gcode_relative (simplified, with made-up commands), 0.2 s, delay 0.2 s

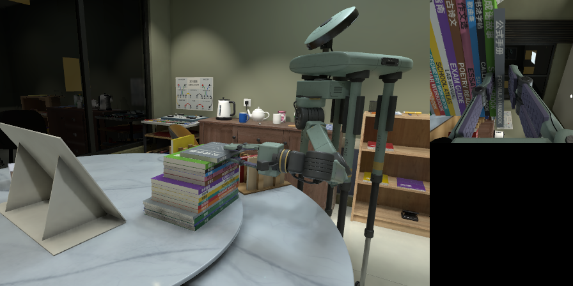R 804 274 181, 53 -85 0, 0 0 100, 24. Base. Camera 1203 955 379, -44 -88 -21, -90 45 1

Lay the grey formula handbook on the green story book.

G91 G1 X-5.5 Y7.1 Z10.8 A2.4 B1.7 C0.5 S23.7
